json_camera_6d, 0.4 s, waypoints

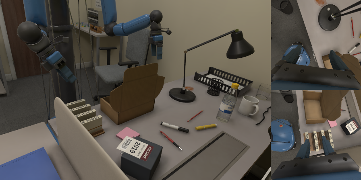R -275 -48 789, 47 72 51, 64 11 -76, 42. L 131 -212 1156, 6 92 38, 23 36 -90, 94. Base. Camera 566, 10 -88 -46
{"right": {"position": [-0.275, -0.048, 0.789], "rotation": [0.602, -0.687, 0.407, 0.643, 0.115, -0.757], "gripper": 0.042}, "left": {"position": [0.131, -0.212, 1.156], "rotation": [0.970, -0.143, 0.196, 0.235, 0.358, -0.904], "gripper": 0.094}, "base": [0.000, 0.000, 0.000]}

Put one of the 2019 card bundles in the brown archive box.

{"right": {"position": [-0.277, 0.000, 0.810], "rotation": [0.616, -0.685, 0.388, 0.647, 0.159, -0.746], "gripper": 0.042}, "left": {"position": [0.126, -0.174, 1.177], "rotation": [0.970, -0.144, 0.195, 0.235, 0.357, -0.904], "gripper": 0.094}, "base": [0.000, 0.000, 0.000]}
